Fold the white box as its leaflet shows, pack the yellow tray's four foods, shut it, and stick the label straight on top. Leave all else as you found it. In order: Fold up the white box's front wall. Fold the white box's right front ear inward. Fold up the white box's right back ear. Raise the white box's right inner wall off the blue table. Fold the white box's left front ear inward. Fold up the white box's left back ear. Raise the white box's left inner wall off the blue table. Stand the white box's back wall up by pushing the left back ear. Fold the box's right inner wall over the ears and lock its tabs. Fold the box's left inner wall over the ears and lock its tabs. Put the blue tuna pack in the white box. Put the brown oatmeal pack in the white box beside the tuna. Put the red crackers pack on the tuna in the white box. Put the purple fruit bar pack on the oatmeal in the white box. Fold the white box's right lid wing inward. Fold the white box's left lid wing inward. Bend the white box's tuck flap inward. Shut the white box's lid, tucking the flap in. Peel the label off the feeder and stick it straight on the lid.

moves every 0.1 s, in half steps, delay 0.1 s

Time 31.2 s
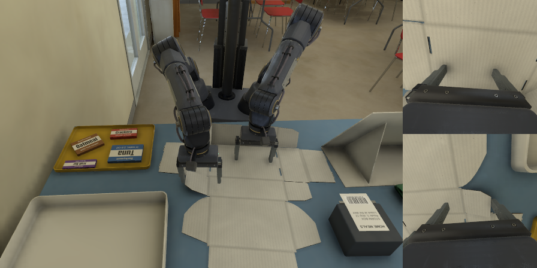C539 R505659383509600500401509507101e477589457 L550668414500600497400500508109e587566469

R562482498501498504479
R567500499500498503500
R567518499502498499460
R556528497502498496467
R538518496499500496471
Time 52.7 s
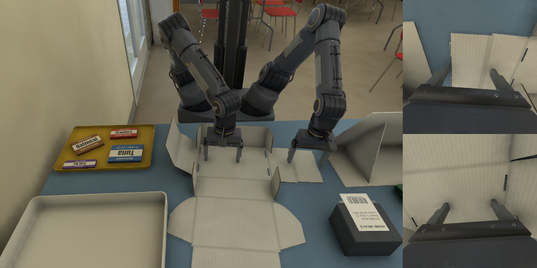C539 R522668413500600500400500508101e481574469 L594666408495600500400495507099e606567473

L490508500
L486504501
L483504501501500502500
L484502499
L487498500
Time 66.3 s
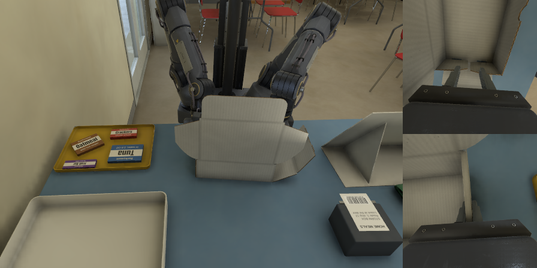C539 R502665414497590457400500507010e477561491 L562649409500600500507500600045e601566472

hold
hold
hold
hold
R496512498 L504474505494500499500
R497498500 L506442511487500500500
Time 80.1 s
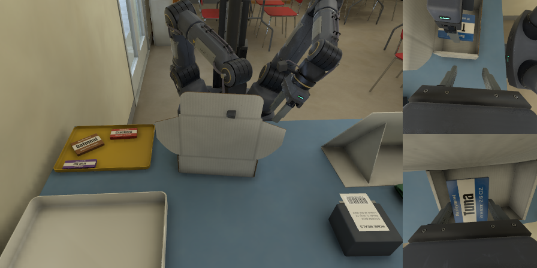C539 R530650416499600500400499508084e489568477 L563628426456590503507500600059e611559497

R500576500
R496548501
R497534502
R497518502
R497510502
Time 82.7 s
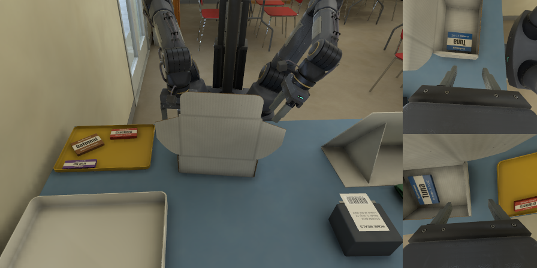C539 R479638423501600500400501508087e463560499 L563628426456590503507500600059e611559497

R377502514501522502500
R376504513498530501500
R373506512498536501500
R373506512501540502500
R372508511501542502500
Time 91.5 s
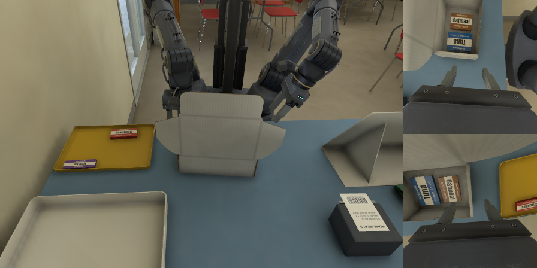C539 R485638422500600500400500508066e465561496 L563628426456590503507500600059e611559497

R376504543500552500500
R389506546500570500500
R403508547500578500500
R416508545500580500500
R416508545501582502500
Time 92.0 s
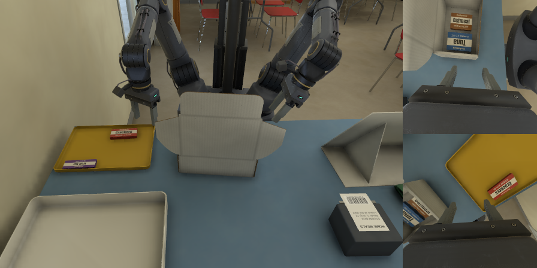C539 R451640434501600500422501563066e458559510 L563628426456590503507500600059e611559497

R417510544501580502500
R417520544501582502500
R422530543498576501500
R451542528498548501500
R477550513500524500500
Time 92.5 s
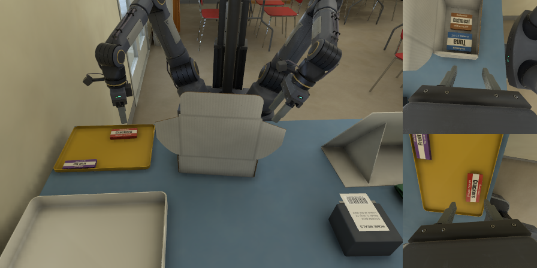C539 R429646445500600500483500599066e456559514 L563628426456590503507500600059e611559497

R494538505
R500516503
R501504502
hold
hold
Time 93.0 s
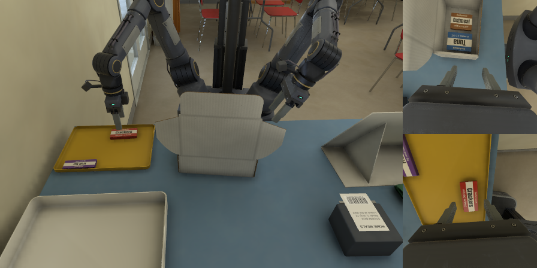C539 R428653446500600500489500599066e455560511 L563628426456590503507500600059e611559497

hold
R504518502500500500497
R510540503
R508550501
R504546502
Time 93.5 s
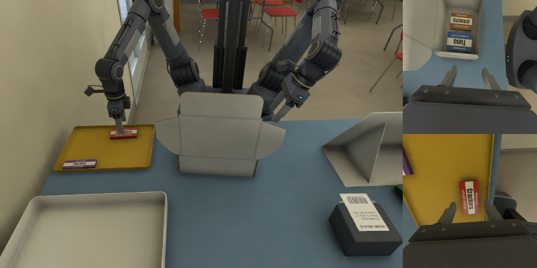C539 R429660446500600500489500599063e455561508 L563628426456590503507500600059e611559497

R502536503
R501524502
R501516502
R501508502498500501494
R501502502
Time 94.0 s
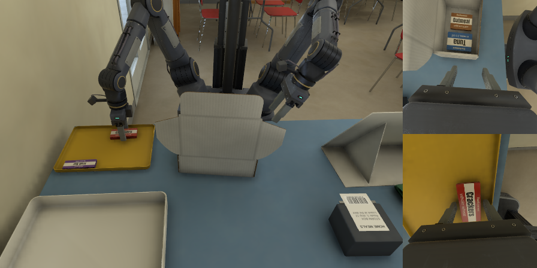C539 R429667446500600500489500599057e455562504 L563628426456590503507500600059e611559497

R501500502500500500494
hold
R500498500500500500494
hold
hold
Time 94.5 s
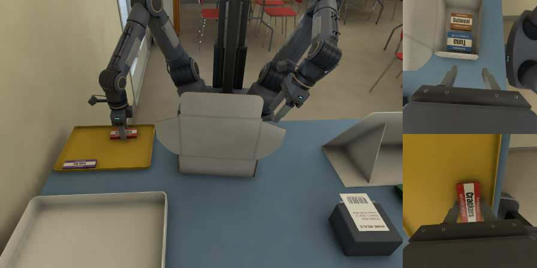C539 R429667446500600500489500599049e455562504 L563628426456590503507500600059e611559497

hold
R500470503500500500494
R501438502500498500500
R509404498500492500500
R519388493500482500500
R544404479500458500500
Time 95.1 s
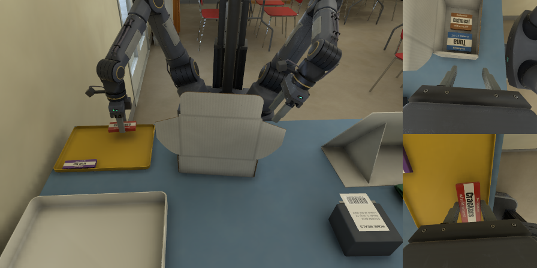C539 R430652446500600500485500599048e456559513 L563628426456590503507500600059e611559497

R567432466500434500500
R579462459501420502500
R579482459500420500500
R584490458502418499500
R584492458500420500500
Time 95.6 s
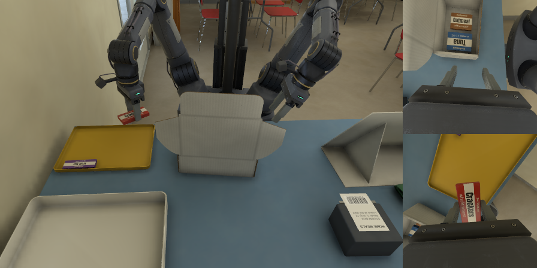C539 R449639436499600500428500570048e458559510 L563628426456590503507500600059e611559497

R594492458500420500500
R601492460500426500500
R613494463499444498500
R627498468499462498500
R633500476500480500500
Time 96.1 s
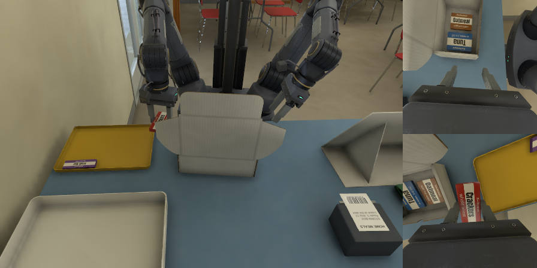C539 R473637425499600500401499516048e462560501 L563628426456590503507500600059e611559497

R632502481
R631502482
R631504482
R632510484
R622522484
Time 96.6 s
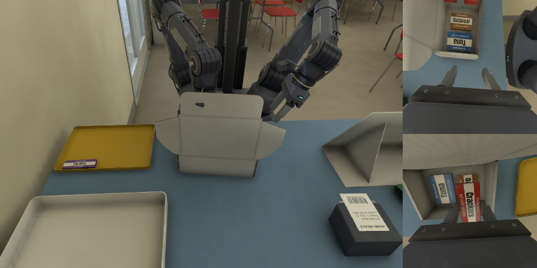C539 R513638419499600500400499507048e479564485 L563628426456590503507500600059e611559497

R593560489
R554594494
R523594497
R504574499
R497550502
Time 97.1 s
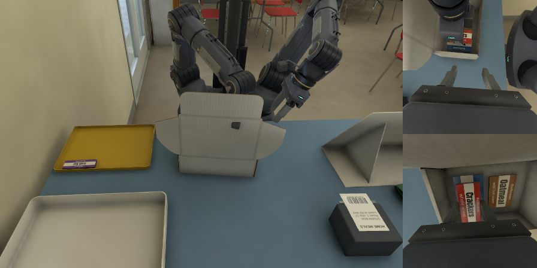C539 R531655416499600500400499507048e489569476 L563628426456590503507500600059e611559497

R497534502
R497518502
R496508501
hold
R498500501
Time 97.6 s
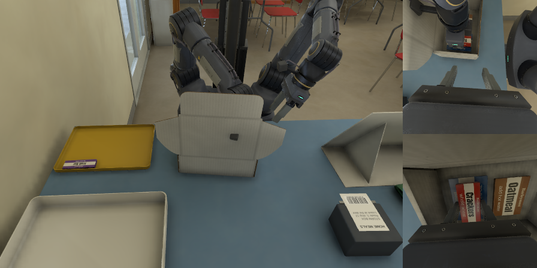C539 R531664416499600500400499507048e490571473 L563628426456590503507500600059e611559497

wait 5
R497498502
hold
hold
hold
R498498501499500498512
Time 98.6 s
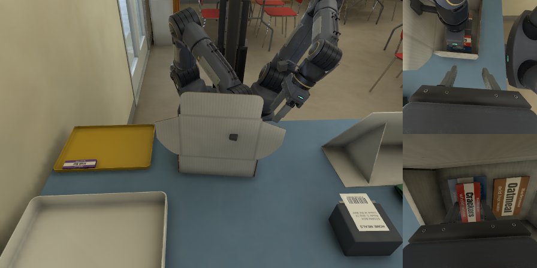C539 R530664416499600500400499507048e490571473 L563628426456590503507500600059e611559497

hold
R500496500
R500494500
R500482503
R500460503500500500494
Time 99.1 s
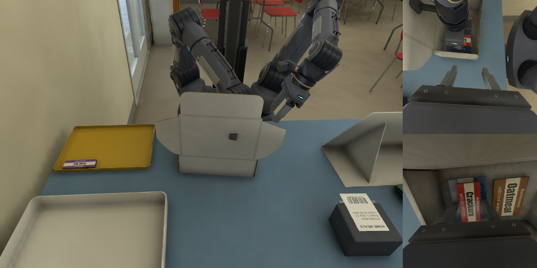C539 R530663416500600500400500507060e489570474 L563628426456590503507500600059e611559497

R494420502
R482388503
R445400510
R404434516500500500494
R376466520
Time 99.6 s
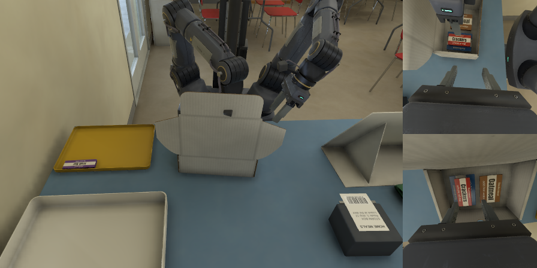C539 R522641417500600499400500507049e484565481 L563628426456590503507500600059e611559497

R365486521
R368496522
R366496520
R362496518501506502500
R366498513501512502500
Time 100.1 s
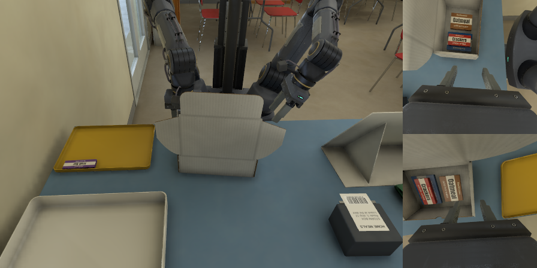C539 R482638423500600500400500509048e464561497 L563628426456590503507500600059e611559497

R366500500501528502500
R365502488500544500500
R368506476500560500500
R372508468501570502500
R373508464501576502500
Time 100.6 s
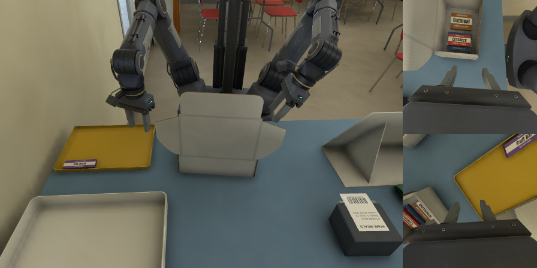C539 R449639419501600500411501545048e459563496 L563628426456590503507500600059e611559497

R371508463498578501500
R369508462498576501500
R372510462498574501500
R377518466498572501500
R389524467498568501500
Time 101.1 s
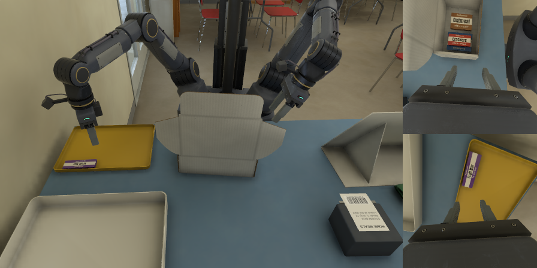C539 R411643408501600500469500595048e450579475 L563628426456590503507500600059e611559497

R424540478500548500500
R463554491500522500500
R490540497498506501500
R500518500
hold
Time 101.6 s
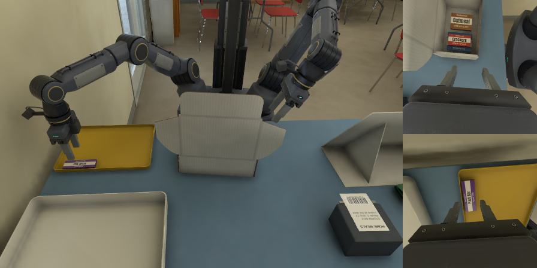C539 R400653404501600500492500600048e444590469 L563628426456590503507500600059e611559497

hold
R501498502
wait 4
R504498502
hold
hold
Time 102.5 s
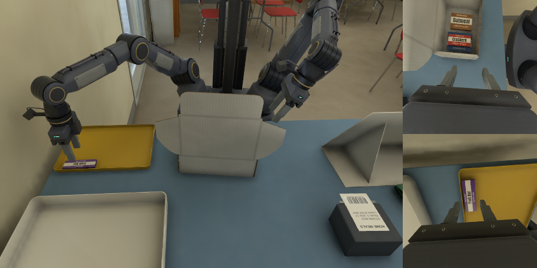C539 R400653404500600500492500600048e445589469 L563628426456590503507500600059e611559497

hold
R501506507496500501466
R503514513490498500500
R505516516487498500500
R505516516489500499500
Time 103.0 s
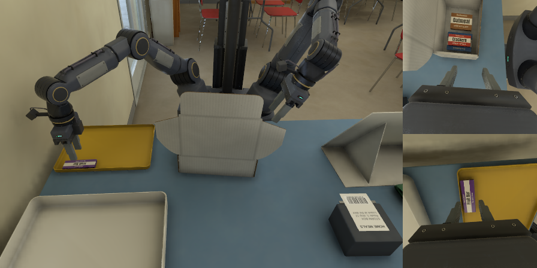C539 R400655406500600495491505599034e445586471 L563628426456590503507500600059e611559497

R504518515490500500500
R504518512492498499500
R503520508494498499500
R501520504
R502512503
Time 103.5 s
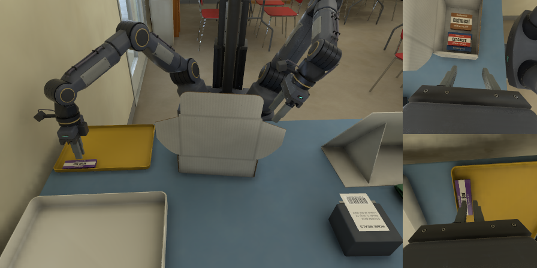C539 R401661409501599488490512599014e445581477 L563628426456590503507500600059e611559497

hold
hold
hold
R500508500
R500518500500502500500
R501518502
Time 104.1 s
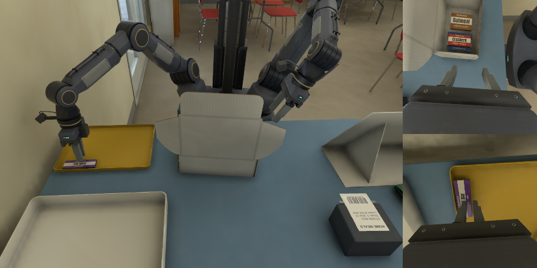C539 R401663409501599488490512599014e444582476 L563628426456590503507500600059e611559497

R500512503
R500504510
R500504520
R498504527
R498502527
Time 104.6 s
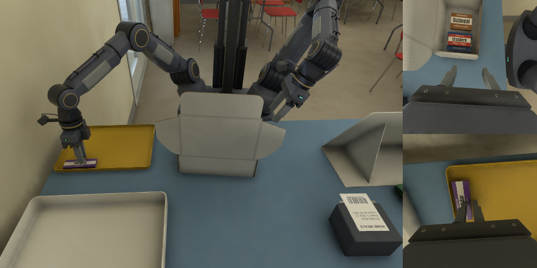C539 R401665411501599487491513599015e444580478 L563628426456590503507500600059e611559497

R499492518
R499478508503500500540
R503456490508500501540
R503442478516500501540
R504444476517500502535
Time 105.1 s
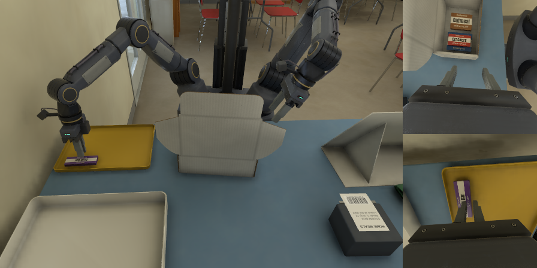C539 R401661413501600490491510599021e445579479 L563628426456590503507500600059e611559497

R503460485514500502500
R502482493
R500498497
hold
hold
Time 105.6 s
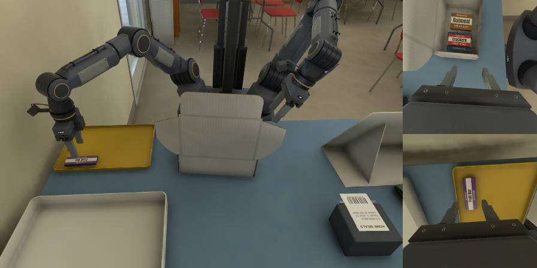C539 R401653408500600500491500600056e446584472 L563628426456590503507500600059e611559497

hold
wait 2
R501520504500500500494
R501542504
R501552504
R500548503
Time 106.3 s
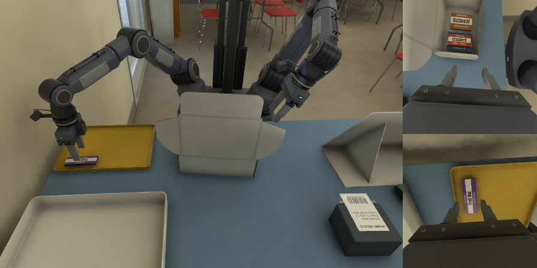C539 R401660409500600500491500600050e445585472 L563628426456590503507500600059e611559497

R501536502
R501524502
R501512502
R500508503500500500494
R501504502
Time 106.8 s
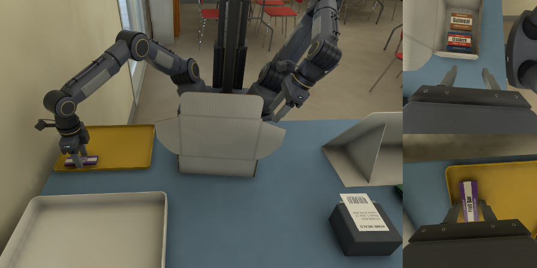C539 R401667409500600500491500600050e445587471 L563628426456590503507500600059e611559497

R501500502
hold
hold
R501498502500500500494
hold
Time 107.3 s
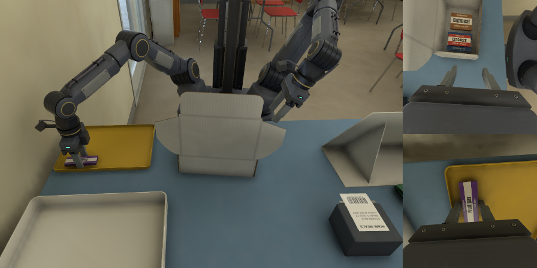C539 R401667409500600500491500600038e445587471 L563628426456590503507500600059e611559497

R501498502500500500494
hold
hold
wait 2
R501470502
R501438502
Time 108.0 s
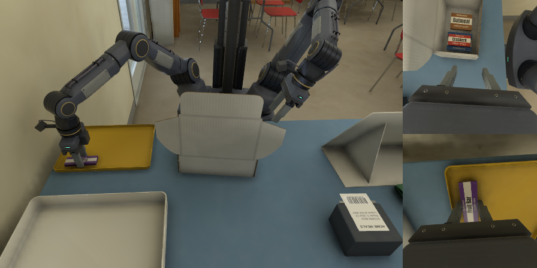C539 R401665409500600500491500600037e445587471 L563628426456590503507500600059e611559497

R508402504498494501500
R525386509500486500500
R563400517500464500500
R600432524500442500500
R622464530500430500500
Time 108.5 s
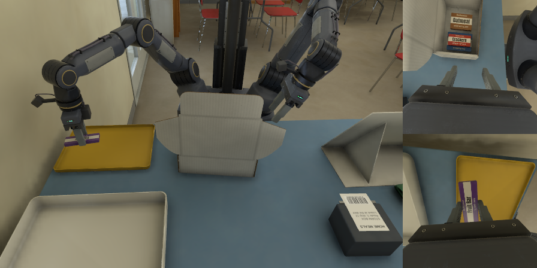C539 R410642411500600499472500596037e449578477 L563628426456590503507500600059e611559497

R630482534500424500500
R633490534502422499500
R631490532502422499500
R630492531500424500500
R632492530500424500500
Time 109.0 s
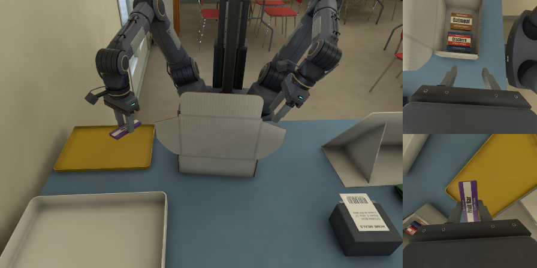C539 R449638420500600499412500547037e459562497 L563628426456590503507500600059e611559497

R631494522502436499500
R631496512502450499500
R634498500500468500500
R635502489500484500500
R631510480
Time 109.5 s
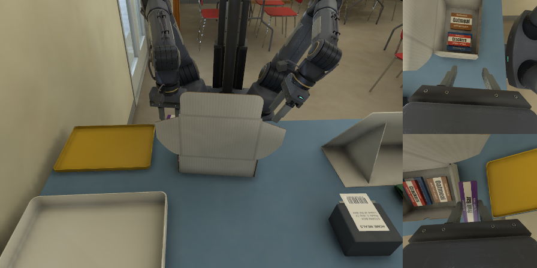C539 R485637422499600500400499508037e466561496 L563628426456590503507500600059e611559497

R621524477
R591562483499500498500
R557594492
R526594498
R506572501
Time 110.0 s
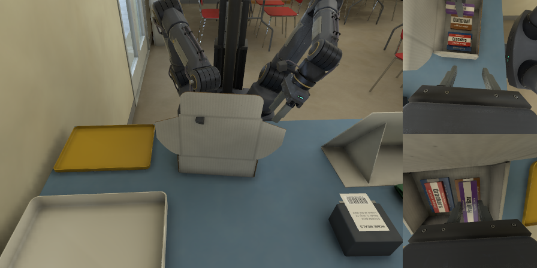C539 R507653418499600500400499507037e475564485 L563628426456590503507500600059e611559497

R497550502
R496534501
R498518501
R498510501
hold
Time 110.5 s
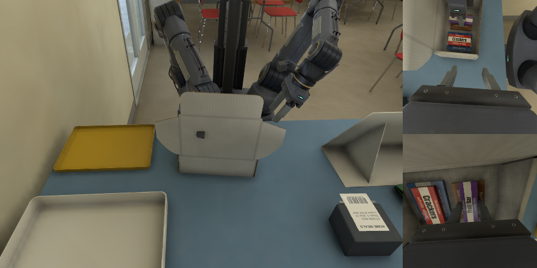C539 R507664418500600500400500507037e477567480 L563628426456590503507500600059e611559497

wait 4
R498498501
hold
hold
hold
R498498501500500500511
hold
hold
R501494502
R501480502
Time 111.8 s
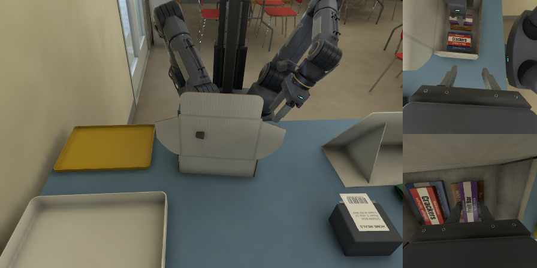C539 R506664418500600500400500507048e476567480 L563628426456590503507500600059e611559497

R500460503500500500494 L496502501
R497422500 L474522495
R487388500499496498500 L450544491499500498500
R460388511495484496494 L446558489
R430402524491472495500 L454562493
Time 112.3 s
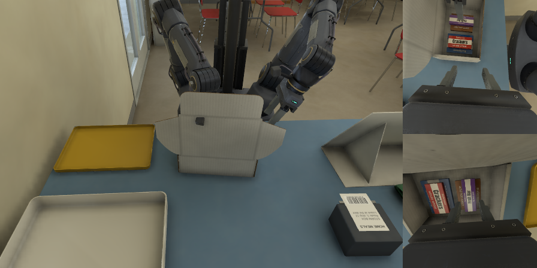C539 R505648417500600499400500506042e474564485 L558633424456590503507500600059e610560493

R405424531488462494494 L475556497
R391440529484452492500 L492544499
R392444508482438486494 L500530500
R397438481483426481500 L501524502
R408440453483420478494 L501528502
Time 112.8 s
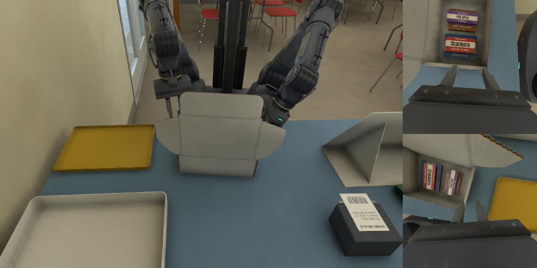C539 R481627422511599488406507466025e460559506 L551646423456590503507500600059e608561486

R422452432484420479500 L500530500
R449482411488434484494 L501528502
R470508392493448488500
R502534395496460488496
R530552408497468490500
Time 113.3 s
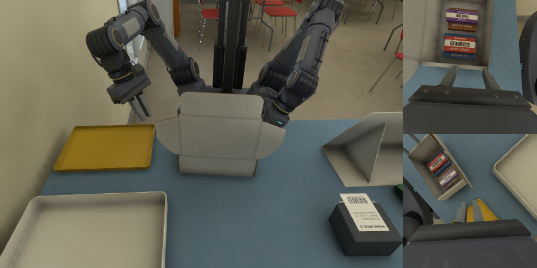C539 R462619400537593493451513414008e453576477 L551648423454589503507500600060e608562484

R549550452498482491497
R556540497499494493500
R538518536
R518506559
R508502569
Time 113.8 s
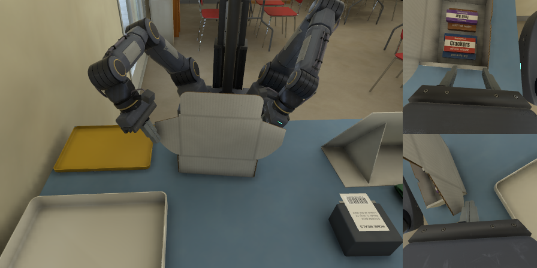C539 R472629396544590497462515409000e453576478 L551648423454589503507500600060e608562484

R510504568
R518504557500500500500
R528500546497500500500
R544494534496514501500
R558490523496536501500
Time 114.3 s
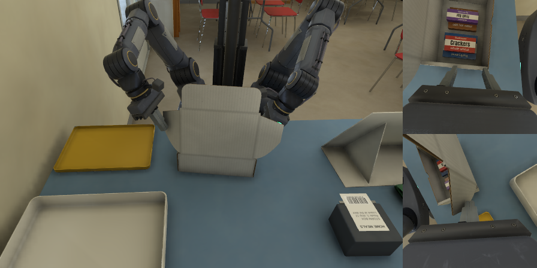C539 R477630411543590494460513409000e453566494 L551648423454589504508500600060e608562484

R569486505495558496500
R573484487491574492500
R568486467491580495500
R559490455492578503500
R550496444495578506500
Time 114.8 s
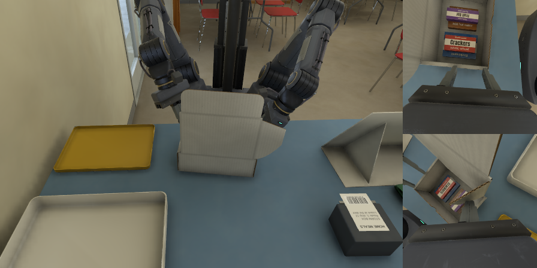C539 R493628410535588467419510442000e458561504 L551648423455589504508500600060e608562484

R541502433495578506500
R529508432495570506500
R516510445496552508500
R503506480499530508500
R494496538499514506500
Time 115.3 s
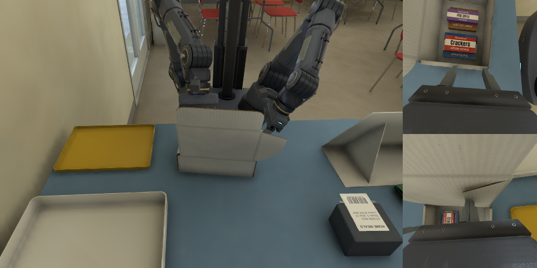C539 R502629394501588452400502502000e474560493 L551648423454589504507500600059e608562484

R493490569 L501526502498500494500
R494492548
hold
hold
hold
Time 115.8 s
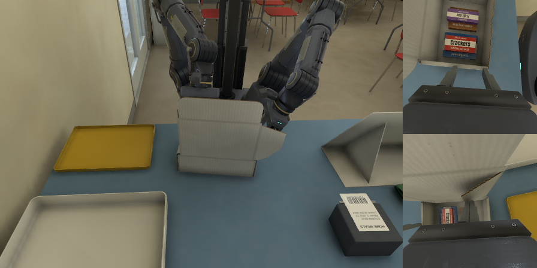C539 R501628403496587451400500508000e473558501 L551648423454589504507500600059e608562484

hold
hold
hold
R499502498
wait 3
R508502547500500500540
R513504596500498500540
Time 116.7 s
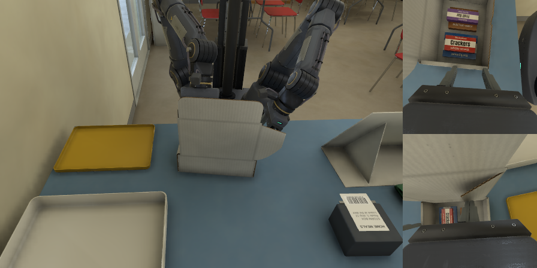C539 R501628404496587452400500508000e473558501 L551648423454589504507499600059e608562484

R501504613500482500540
R483506602503462500540
R465508575506444501540
R455508550506434501532
R453508534504430502500 L501516502
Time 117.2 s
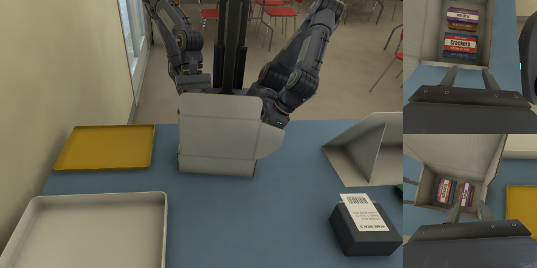C539 R498630429511588454403499476049e460557522 L551649423454589504507500600059e608562484

R454506528503430500500 L500492503498502494500
R457506526504430502500 L501466502498502494460
R465510514502426503500 L530438497500492497460
R477518500501418502500 L569420492504478499460
R491532482501412502500 L582414475509460495500
